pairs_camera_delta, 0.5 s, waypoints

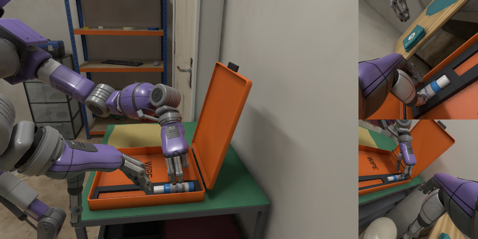R -120 138 390, 15 90 42, 79 -37 50, 96, tips 15 -12 123, 21 106 124, 4 106 125, -13 107 122. L -9 151 609, 16 94 30, -13 -28 95, 29, tips 16 -22 125, 23 -66 126, 6 -66 126, -10 -43 56. Base. Camera 448, 2 -91 -40

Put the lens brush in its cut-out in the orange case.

R: position x=+0 y=+0 z=+0 ring ring_x=+0 ring_y=+0 ring_z=+0 | L: position x=-23 y=-87 z=+141 rotation rx=-6.5 ry=-30.8 rz=-5.5 grip=+26 thumb thumb_x=-1 thumb_y=+10 thumb_z=+0 index index_x=+0 index_y=-16 index_z=+0 middle middle_x=+0 middle_y=-16 middle_z=+0 ring ring_x=+0 ring_y=+3 ring_z=+10 | base forward=+0 left=+0 turn_left=+0.0
